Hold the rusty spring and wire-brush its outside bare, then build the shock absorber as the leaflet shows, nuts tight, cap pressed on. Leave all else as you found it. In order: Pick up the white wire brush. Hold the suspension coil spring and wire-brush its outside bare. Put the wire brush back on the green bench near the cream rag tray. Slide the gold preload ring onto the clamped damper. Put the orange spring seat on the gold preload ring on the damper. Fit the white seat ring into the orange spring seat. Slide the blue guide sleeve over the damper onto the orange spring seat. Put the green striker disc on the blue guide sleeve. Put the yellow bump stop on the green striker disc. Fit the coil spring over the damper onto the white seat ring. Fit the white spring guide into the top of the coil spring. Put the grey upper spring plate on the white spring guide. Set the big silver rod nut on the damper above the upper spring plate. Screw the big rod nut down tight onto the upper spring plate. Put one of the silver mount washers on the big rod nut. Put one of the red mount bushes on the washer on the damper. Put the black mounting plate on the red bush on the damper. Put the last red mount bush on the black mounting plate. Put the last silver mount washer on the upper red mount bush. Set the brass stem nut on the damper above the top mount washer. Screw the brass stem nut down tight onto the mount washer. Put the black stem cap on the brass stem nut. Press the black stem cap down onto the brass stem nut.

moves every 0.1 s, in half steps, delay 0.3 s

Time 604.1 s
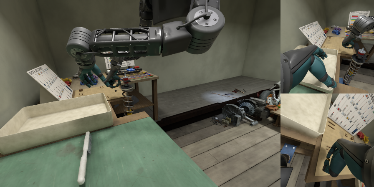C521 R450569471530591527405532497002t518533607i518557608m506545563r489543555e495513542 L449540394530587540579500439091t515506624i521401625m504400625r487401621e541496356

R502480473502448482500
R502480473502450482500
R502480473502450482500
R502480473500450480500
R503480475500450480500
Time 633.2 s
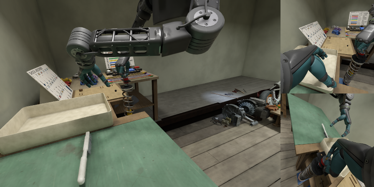C521 R472547442501600500438500421001t516534607i519556608m507544563r490543556e481505551 L450540395530587540579500439091t515506624i521401625m504400625r487401621e541496356

R500498497501606501500
R500496497503586503500e559522409
R500496497504560501500
R500496497503530500500
hold
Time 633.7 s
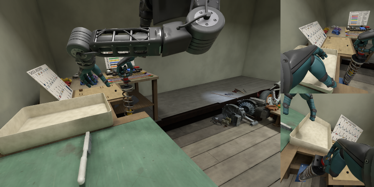C521 R472547443500600498400500503001t517534606i518556608m507545563r490543556e500516533 L450540394531587540579500439091t515506624i521401625m504400625r487401621e541497356

hold
hold
Rt501505498i501494497
Rt500501500i500499500
Rt500498500i500502500
Rt500496500i499504500
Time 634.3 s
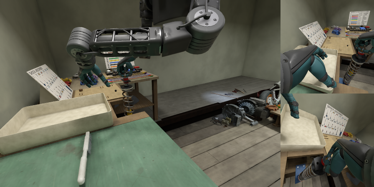C521 R472547443500600500405500530001t517534606i518557608m507545563r490543556e505517524 L450540394530587540579500439091t515506624i521401625m504400625r487401621e541496356

Rt500493500i499509499m500499502r500499501
Rt500491501i499509499m500499505r500498505
Rt500497500i499506499m500498507r500499505
Rm500499507r500499505
Rm499500506r500499505
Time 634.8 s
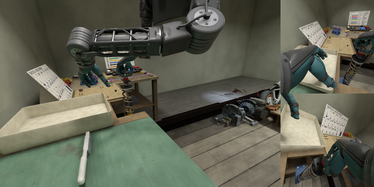C521 R472546442500600500405500530010t517528607i518563609m507545564r490543556e505517524 L449540394530587540579500439091t515506624i521401625m504400625r487401621e541496356

Ri500499500r500499504
R500500500500492500500t500501500m500500503r500499503
R499500499500468500500r500499502
R499502499500440500500m500500501e456488558
R497502500501412499500
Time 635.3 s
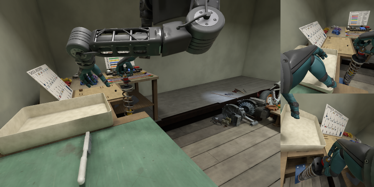C521 R472546442500600500405500530013t517527606i517567608m506543573r490541564e505517524 L449540394530587540579500439091t515506624i521401625m504400625r487401621e541496356

R499502499501394499500
R500500497499388499500e413448594
R500500497499388499500
R500500497499388499500
R501500496499388499500
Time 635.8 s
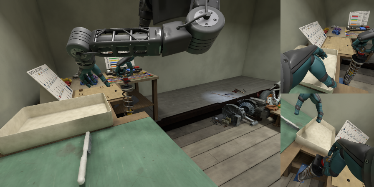C521 R472547442500600501409500458012t517527607i517566608m506543574r490540566e488510545 L449540394530587540579500439091t515506624i521401625m504400625r487401621e541497356

R500500497500392497500e406420522
R499498499500398497500
R499498499499402499500
R501500499500406497500
R501500499500406497500
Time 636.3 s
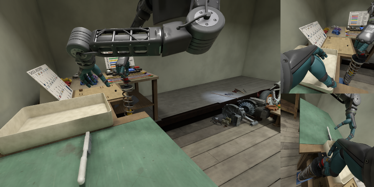C521 R472547441499600501489501401012t517527607i517566608m506543574r490540566e464490555 L449540394530587540579500439091t515506624i521401625m504400625r487401621e541496356

R500500497500406497500
R501500499501402499500
R504498499501396499500
R504500501501390499500
R501500501501386499500
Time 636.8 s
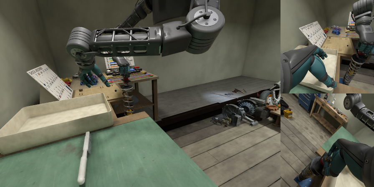C521 R472547441499600500570501429012t517527607i517566608m506543574r490540566e450481541 L449540394530587540579500439091t515506624i521401625m504400625r487401621e541496356

R501500501501386499500
R501500501500386500500
R500500503501394501500
R500500503501414501500e498480429
R499500501501440501500t501505500i501495500
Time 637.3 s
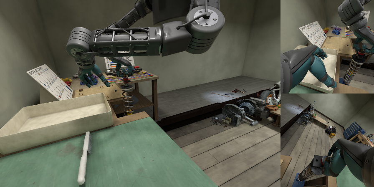C521 R473547441500600499599500513012t517527607i517566608m506543574r490540566e446479521 L449540394530587540579500439091t515506624i521401625m504400625r487401621e541496356

R499500501501470501500
Rt500504500i500499500
Rt500502500
Rt500499499i501497498
Rt500501498i501492497m500500498r500501498
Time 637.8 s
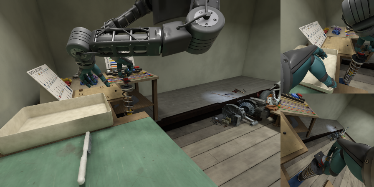C521 R474547442500600500568500573008t518531607i518565609m506543574r490540566e446476505 L450540394530587540579500439091t515506624i521401625m504400625r487401621e541496356

Rt501505496i502489495m500500497r500500497
Rt501507497i502489495m500500497r500500497
Rt501508497i502489495m500500497r500500497
Rm500500497r500500497
Rt500507497m500500497r500500497
